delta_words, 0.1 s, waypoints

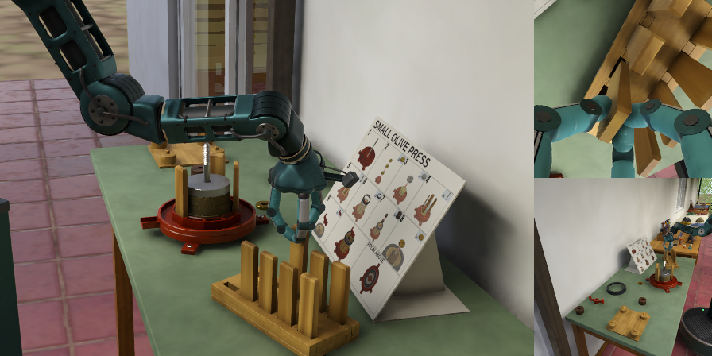R 67 566 1234, 0 100 -1, -76 0 -65, 5, tips 0 -19 153, 6 4 148, -6 4 147. Base. Camera 723, 1 35 94, 100 -3 0

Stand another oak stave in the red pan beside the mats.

R left 25 up 18 away 40 ccw 9 open 13t500536475i481483482m519483482 B500500500
